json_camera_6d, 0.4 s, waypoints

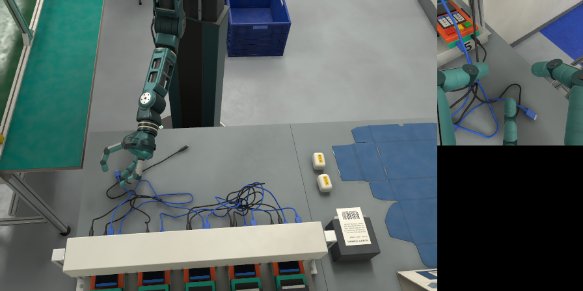R -301 91 1053, -61 78 12, -57 -53 63, 64, tips 0 -40 147, 35 20 147, -35 20 147. Base. Camera 1086, 4 -52 -85
{"arm": {"position": [-0.301, 0.091, 1.053], "rotation": [-0.558, -0.315, -0.768, -0.565, -0.533, 0.629], "gripper": 0.064, "thumb": [0.000, -0.040, 0.147], "index": [0.035, 0.020, 0.147], "middle": [-0.035, 0.020, 0.147]}, "base": [0.000, 0.000, 0.000]}

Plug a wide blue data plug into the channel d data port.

{"arm": {"position": [-0.297, 0.084, 1.105], "rotation": [-0.730, -0.297, -0.615, -0.221, -0.749, 0.624], "gripper": 0.064, "thumb": [0.000, -0.040, 0.147], "index": [0.035, 0.021, 0.147], "middle": [-0.035, 0.021, 0.147]}, "base": [0.000, 0.000, 0.000]}
